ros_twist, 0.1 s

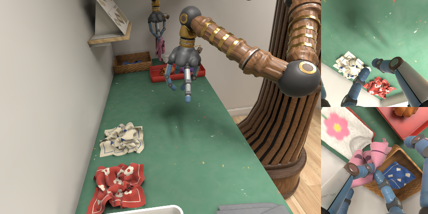R 648 -552 240, 3 0 -100, 100 2 3, 0, tips 0 -12 180, 93 0 179, 0 8 176, -93 0 179. L 597 321 219, 18 0 -98, -98 -2 -18, 15, tips 0 5 177, 140 0 161, 0 -29 179, -140 0 160. Base. Camera 698 1154 644, 0 -85 -52, -99 6 -10

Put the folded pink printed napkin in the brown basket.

right_twist: {linear: {x: 0.001, y: -0.103, z: -0.027}, angular: {x: -0.01, y: -0.06, z: 0.01}}
right_gripper: {position: 0.000}
right_thumb: {thumb_x: 0.000, thumb_y: 0.000, thumb_z: 0.000}
right_index: {index_x: 0.000, index_y: 0.000, index_z: 0.000}
right_middle: {middle_x: 0.000, middle_y: 0.000, middle_z: 0.000}
right_ring: {ring_x: 0.000, ring_y: 0.000, ring_z: 0.000}
left_twist: {linear: {x: 0.000, y: 0.000, z: 0.000}, angular: {x: 0.00, y: 0.00, z: 0.00}}
left_gripper: {position: 0.015}
left_thumb: {thumb_x: 0.000, thumb_y: 0.000, thumb_z: 0.000}
left_index: {index_x: 0.000, index_y: 0.000, index_z: 0.000}
left_middle: {middle_x: 0.000, middle_y: 0.000, middle_z: 0.000}
left_ring: {ring_x: 0.000, ring_y: 0.000, ring_z: 0.000}
cmd_vel: {linear: {x: 0.000, y: 0.000}, angular: {z: 0.00}}
